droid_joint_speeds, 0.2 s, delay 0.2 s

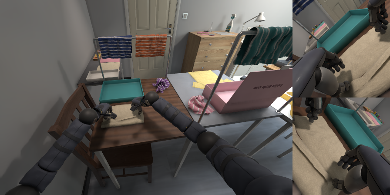R joints 48 15 -47 78 35 -61 12, 661 -34 810, 9 6 -99, 86 49 11, 32, tips 15 23 125, 21 70 125, 4 70 125, -13 71 122, -28 73 109. L joints 34 26 -37 96 17 -62 30, 645 141 819, 26 -5 -97, -95 18 -26, 32, tips 15 -24 124, 21 -70 126, 4 -70 125, -13 -71 122, -28 -73 109. Torso joints 637. Base. Head -9 40. Camera 135 -13 1359, 76 -12 -64, -16 -99 0

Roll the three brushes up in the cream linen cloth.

[-0.01, 0.01, 0.05, -0.05, 0.02, 0.19, -0.06, 0.66, 0.000, 0.000, 0.000, 0.000, 0.000, 0.000, 0.000, 0.000, 0.000, 0.000, 0.000, 0.000, 0.000, 0.000, 0.000, 0.02, -0.05, 0.01, -0.13, -0.08, 0.19, -0.01, 0.66, 0.000, 0.000, 0.000, 0.000, 0.000, 0.000, 0.000, 0.000, 0.000, 0.000, 0.000, 0.000, 0.000, 0.000, 0.000, 0.000, 0.000, 0.000, 0.00, 0.00, 0.00]
